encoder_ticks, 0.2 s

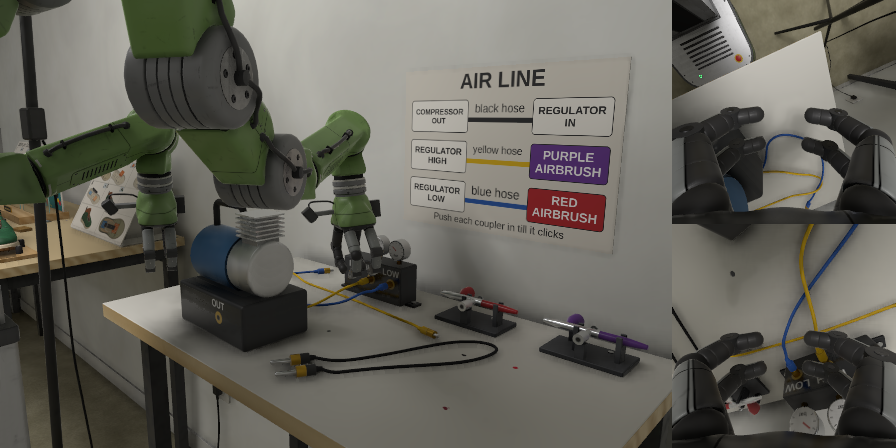R joints -24 11 28 63 126 131 93, 517 -29 69, 2 -11 -99, 47 88 -9, 39, tips 18 -28 131, 18 28 130, -18 28 131, -18 -28 131. L joints 3 -48 35 120 37 -128 -73, 271 247 82, 7 16 -99, 40 90 17, 39, tips 19 28 131, 18 -28 131, -18 -28 131, -18 28 131. Torso joints 814. Base. Camera -195 -702 362, 68 70 -20, 72 -70 0
1770,2176,2369,2763,3482,3535,3109,39,18,-28,131,18,28,130,-18,28,131,-18,-28,131,2083,1501,2442,3416,2467,589,1213,39,19,28,131,18,-28,131,-18,-28,131,-18,28,131,814,0,0,2048

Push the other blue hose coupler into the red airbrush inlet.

1818,2123,2393,2804,3490,3563,3235,39,18,-27,131,18,28,130,-18,28,131,-18,-28,131,2081,1616,2433,3333,2434,605,1112,39,19,27,130,18,-28,131,-18,-28,131,-18,28,131,817,0,0,2048
